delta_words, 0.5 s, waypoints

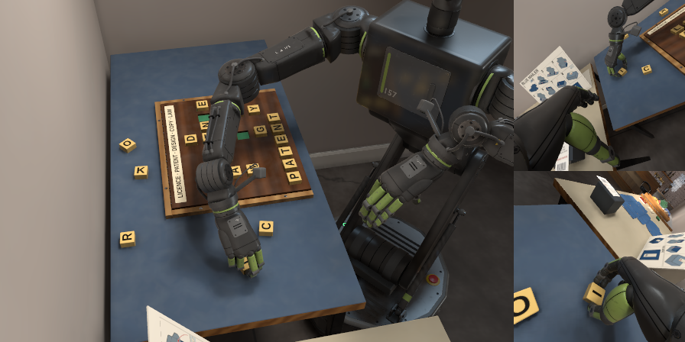R -19 994 696, 0 100 0, 52 0 -86, 36, tips 15 22 124, 24 73 125, 6 73 125, -10 40 65, -21 39 59. L 272 795 690, -1 100 -1, 95 1 32, 96, tips 15 12 123, 21 -106 124, 4 -106 125, -13 -107 122, -28 -104 102. Base. Camera 1016, 0 71 70, 100 0 0

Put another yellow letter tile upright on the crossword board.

R down 2 tipaway 0 close 21t502519496i499491499m500491498r500500498l501500498 L right 0 B500500500
